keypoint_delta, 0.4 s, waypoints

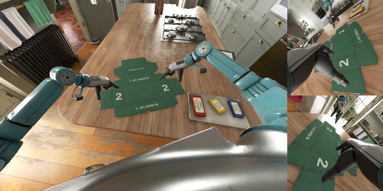R 168 462 450, -9 100 1, -99 -9 10, 72, tips 15 -12 123, 16 106 124, 6 44 75. L -196 462 346, 7 100 5, -79 9 -61, 72, tips 15 12 123, 16 -106 124, 6 -44 75. Base. Head -18 55. Camera 1474, 0 82 57, 100 0 0

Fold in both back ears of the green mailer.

R500500499t500500500i500500500m500500501 L501500499499500501499499501t500500500i500500500m500500501 B567508474
